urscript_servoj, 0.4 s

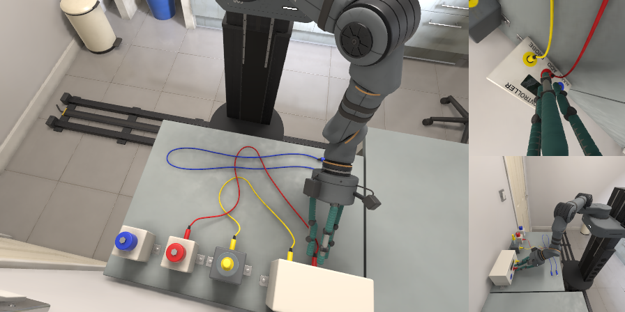R joints -2 -50 82 93 69 -63 103, 678 291 68, 84 4 -54, -54 -2 -84, 26. Torso joints 873. Base. Camera 769 105 722, -41 -9 -91, -22 97 0
servoj([-0.0359, -0.8751, 1.4273, 1.6242, 1.2059, -1.1030, 1.7901])
rq_move(203)
set_torso([0.873])
set_base([0.000, 0.000, 0.0000])

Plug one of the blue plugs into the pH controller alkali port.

servoj([0.1478, -1.0667, 1.3455, 1.8604, 0.9596, -1.2327, 1.9516])
